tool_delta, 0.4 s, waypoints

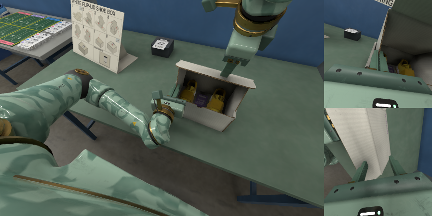R 182 211 301, 17 92 36, 38 -40 84, 61. L 57 360 349, 37 4 93, 93 -7 -36, 2. Base. Head 25 55. Camera 503, 0 82 57, 100 0 0

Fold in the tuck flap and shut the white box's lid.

R500483547498501505501 L501500501501498500501 B500500500 E499500
